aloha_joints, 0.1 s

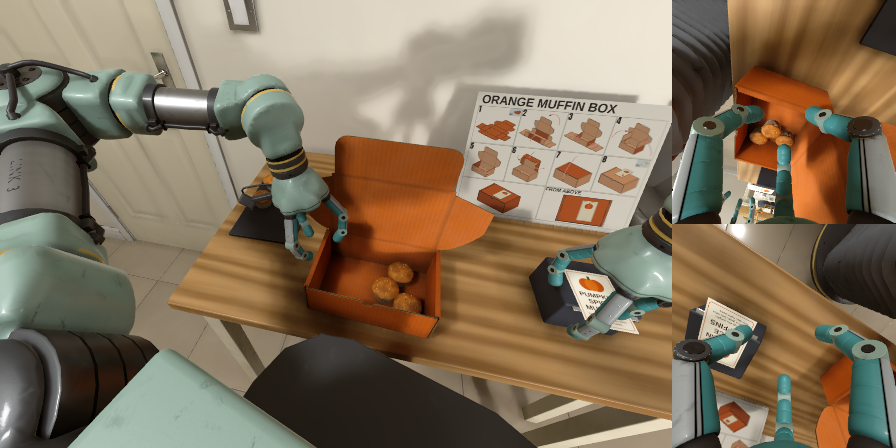R joints 112 43 -106 115 -107 99 113, 446 -198 140, 1 0 -100, -26 96 0, 80, tips 0 -48 146, 41 24 147, -41 24 147. L joints 112 62 -106 127 -98 86 98, 382 227 128, 0 -27 -96, 48 84 -23, 56, tips 0 36 146, 31 -18 146, -31 -18 146. Torso joints 280. Base. Head 28 45. Camera 97 38 517, 62 33 -71, 46 -89 0
[1.950, 1.079, -1.854, 2.218, -1.714, 1.504, 1.714, 0.39, 0.000, 0.036, 0.146, 0.031, -0.018, 0.146, -0.031, -0.018, 0.146, 1.958, 0.752, -1.854, 1.998, -1.865, 1.727, 1.967, 0.56, 0.000, -0.048, 0.146, 0.041, 0.024, 0.147, -0.041, 0.024, 0.147, 0.280, 0.000, 0.000, 0.000, 0.482, 0.790]

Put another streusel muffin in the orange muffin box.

[2.057, 1.259, -1.969, 2.184, -1.786, 1.655, 1.468, 0.39, 0.000, 0.035, 0.146, 0.031, -0.017, 0.146, -0.031, -0.017, 0.146, 1.959, 0.751, -1.854, 1.997, -1.864, 1.728, 1.966, 0.56, 0.000, -0.048, 0.146, 0.041, 0.024, 0.147, -0.042, 0.024, 0.147, 0.279, 0.000, 0.000, 0.000, 0.482, 0.790]
